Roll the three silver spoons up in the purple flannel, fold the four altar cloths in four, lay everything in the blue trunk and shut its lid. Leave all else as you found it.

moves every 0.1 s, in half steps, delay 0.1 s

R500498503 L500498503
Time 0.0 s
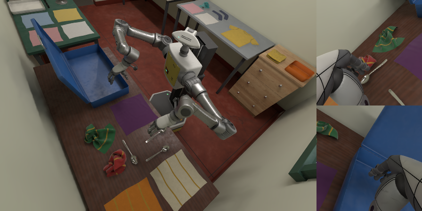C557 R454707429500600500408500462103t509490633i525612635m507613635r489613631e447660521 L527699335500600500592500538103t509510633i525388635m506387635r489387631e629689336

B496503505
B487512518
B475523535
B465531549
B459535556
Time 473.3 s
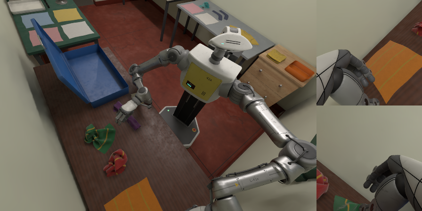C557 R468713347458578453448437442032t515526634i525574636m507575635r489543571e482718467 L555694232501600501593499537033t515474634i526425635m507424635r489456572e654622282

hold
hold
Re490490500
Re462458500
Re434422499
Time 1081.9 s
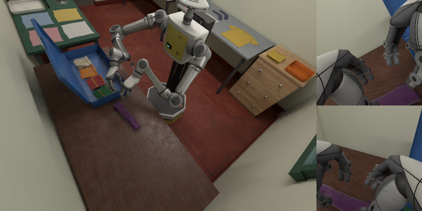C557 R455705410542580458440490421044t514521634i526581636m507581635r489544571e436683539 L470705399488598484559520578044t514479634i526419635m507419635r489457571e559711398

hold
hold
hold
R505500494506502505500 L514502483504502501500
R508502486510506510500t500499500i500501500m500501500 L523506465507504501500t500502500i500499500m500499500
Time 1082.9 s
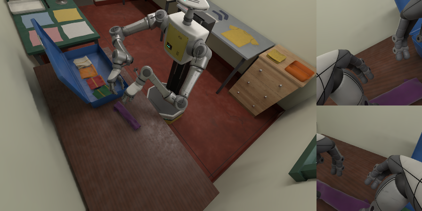C557 R457708405531589466436492423050t513518634i526584636m507584635r489544571e438680528 L477709388487599493564513576051t513483634i526416635m507415635r489457571e571713394

R509516482513506510500t500499500i500501500m500501500 L523516462507504501500t500501500i500499500m500499500
R508516481513506510500t499496500i500503500m500503500 L523518465507504498500t499504500i500496500m500497500e537498486
R508518483513504510500t499494500i500506500m500506500 L520520465507504498500t499506500i500494500m500495500
R508520483513504510500t499491500i500509500m500509500 L519522466506504499500t499509500i500491500m500491500
R509524482513504510500 L519524466506504499500
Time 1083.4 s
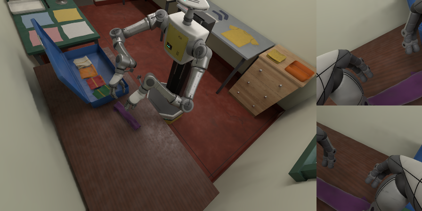C557 R458713400522594475433496426063t512511634i526590636m507590635r489544571e441678517 L482714378488599501567507574064t512489634i526409635m507409635r489457571e581713391

R509526482513504510500i500504500m500504500 L518526468506502499500
R509530482513504510500 L516528470506502499500
R508534481511504509500t500499500m500501500 L516530470504502498500
R506536482511504509500 L516534470504504498500
R506538482511502509500e524500460 L514534470504504498500
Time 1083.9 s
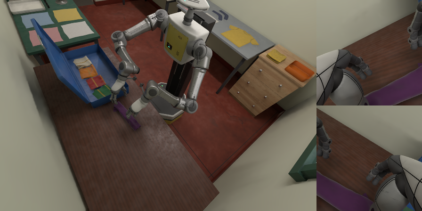C557 R460721395513598486431499428074t511506634i526596636m507596635r489544571e447678507 L486722369490599506569503573074t511494634i526404635m507404635r489457571e588714391

R508536483509502507500e524498460 L513534474504502498500
R505522491506502505500e517502475 L508520486
R501506498e509502489
R500498503
L499498504
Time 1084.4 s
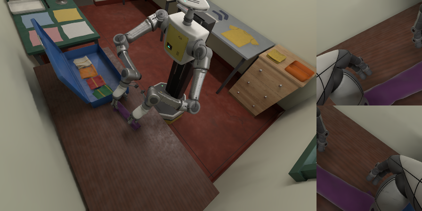C557 R461728392509599492430500429074t511505634i526596636m507596635r489544571e450678502 L488728365491599509570500572074t511494634i526404635m507404635r489457571e591715391

R500500503 L499502502
R498512499 L497512500
R494524498 L493522499
R494530498 L491528498500500497500
R493528499 L493528499
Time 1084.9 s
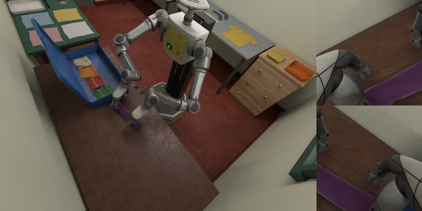C557 R460731392509599492430500429074t511505634i526596636m507596635r489544571e451680502 L487731364491599509570500572074t511494634i526404635m507404635r489457571e590716392

R496524499 L494524501
R497522500 L499522502
R502520501 L500520503
R500520503 L500518503
R500518503 L499516502
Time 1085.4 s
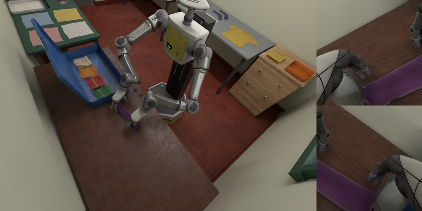C557 R459738391509599492430500429074t511505634i526596636m507596635r489544571e453684501 L486738364492599509570499572074t511494634i526404635m507404635r489457571e591718394

R500516503 L499516502
R500514503 L500516503
R500514503 L503514502
R500512503 L502512501
R500510503498498499500 L500510503
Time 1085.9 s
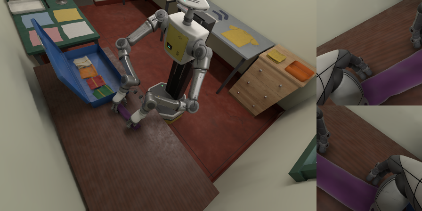C557 R459743391509599492430500429074t511505634i526596636m507596635r489544571e454687502 L486743364492599509570499572074t511494634i526404635m507404635r489457571e591720395

R500506503
hold
hold
hold
Rt500502500i500497500m500496500 Lt500498500i500504500m500504500
Rt501503500i500496500m500495500 Lt501496500i500506500m500505500
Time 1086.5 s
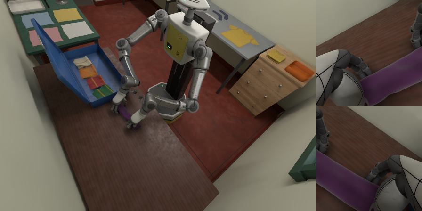C557 R459744391509599491431500428073t511506634i526595636m507596635r489544571e454687502 L486744364492599509570500572073t511494634i526405635m507404635r489457571e591720395

Ri500496500m500495500 Lm500505500
Rt500503500i500496500m500495500 Lt501497500i500505500m500505500
Rt501503500i500496500m500495500 Lt501497500i500505500m500505500
Ri500495500m500495500 Lt501497500i500505500m500505500
Rt501503500i500495500m500495500 Lt501496500i500505500m500505500
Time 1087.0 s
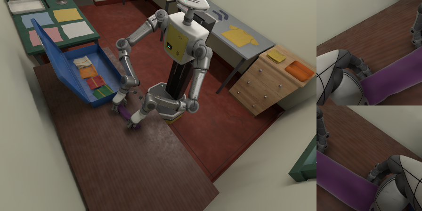C557 R459744391509599491431500428061t512510634i526588636m507587635r489544571e454687502 L486744364492599509570500572059t512489634i526414635m507413635r489457571e591720395

Rt501504500i500495500m500495500 Lt501496500i500505500m500505500
Rt501504500i500495500m500495500 Lt501496500i500505500m500505500
Rt501504500i500495500m500495500 Lt501496500i500505500m500505500
Rt501505500i500494500m500495500 Lt501496500i500505500m500505500
Ri500494500m500495500 Lt501495500i500505500m500505500
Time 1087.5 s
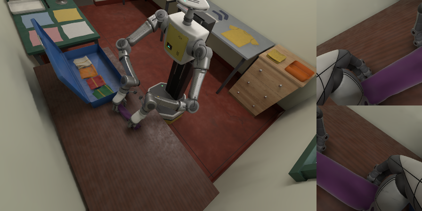C557 R459744391509599491431500428047t513516634i526580636m507579635r489544571e454687502 L486744364492599509570500572045t513483634i526421635m507421635r489457571e591720395

Rt501505500i500494500m500495500 Lt501495500i500505500m500505500
Rt501505500i500494500m500495500 Lt501495500i500505500m500505500
Rt501505500i500494500m500495500 Lt501495500i500505500m500505500
Rt501505500i500494500m500495500 Lt501495500i500505500m500506500
Rt501505500i500494500m500494500 Lt501495500i500505500m500506500
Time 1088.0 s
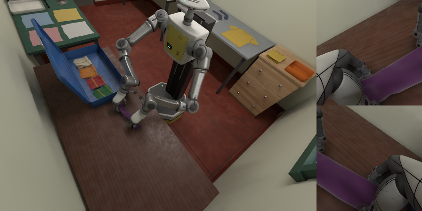C557 R459744391509599491431500428033t514522634i526571636m507573636r489544571e454687502 L486744364492599509570500572033t514477634i526429636m507427636r489457571e591720395

Rt501506500i500494500m500494500 Lt501494500i500506500m500506500
Rt501506500i500494500m500493500 Lt501495500i500506500m500506500
Rt501506500i500494500m500493500 Lt501495500i500506500m500506500
Rt501507500i500493500m500493499 Lt501495500i500506500m500506499
Rt501507500i499493500m500492499 Lt501494500i500506500m500507499
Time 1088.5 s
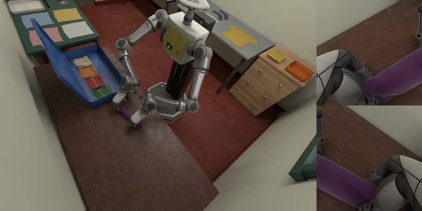C557 R459744391509599491431500428019t515527635i526561636m507564636r489544571e454687502 L486744364492599509570500572017t515470635i526437636m507436636r489457571e591720395

Rt501508500i499493500m500492499 Lt501494500i499507500m500506500
Rt501506499i500492499 Lt501494500i499507500m499506500
Rt501508499i500496499m499496498 Lt501493500i500508499m499506500
Rt502513497i499494498m499493497r500500499 Lt501492499i500507498m500507499
Rt502517496i498495498m499492496r500500497 Lt501496499m500508498
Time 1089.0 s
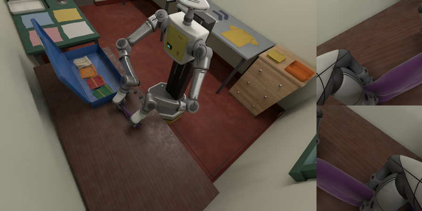C557 R459744391509599491431500428010t515530635i526553635m507559636r489544571e454687502 L486743364492599509570500572006t516467636i527445636m507443637r489457571e591720395

Rt502518496i498494498m499492497 Lt501490497i498505498m500505497
Rt502518496r500500497 Lt502484496i498506498m499506496r500499497
Rt502518496r500500497 Lt503480495i498507498m499507496r500500497
Rt502518495m499492496r500500497 Lt502480495r500500497
Rt502518495r500500497 Lt502481495r500500497
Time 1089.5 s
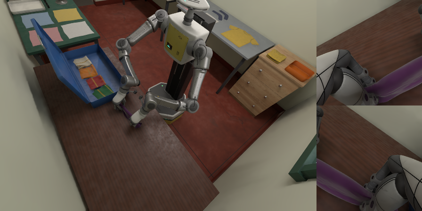C557 R459744391509599491431500428009t515531635i526553635m507559636r489544566e454687502 L486743364492599509570499572005t516466635i527447636m507443637r489457568e591720395

Rt502518495r500501497 Lt502481495r500500497
Rt502518495r500501497 Lt502482495r500500497
Rt502518495m500491496r500501497 Lt502482495r500499497
Rt502518495r500501498 Lt502482495r500499497
Rt502518495r500501498 Lt502482495r500499497
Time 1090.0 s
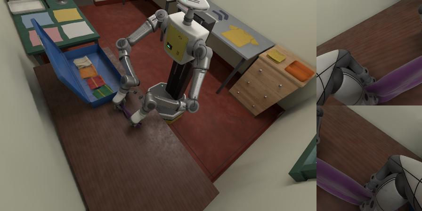C557 R459744391509599491431500428009t515531635i526553635m508559636r489545561e454687502 L486743364492599509570499572005t516466635i527446636m508443637r489455563e591720395

Rt502518495r500501499 Lt502482495r500499497
Rt502518495 Lt502482495
Rt502518495 Lt502482495r500499499
Rt502517495 Lt502482495r500499499
R502498501500502500500t502517496 Lt502482495
R502496501t502517496 L500502503t502482495
R500494500t502518496e499490494 L502500501t502482495
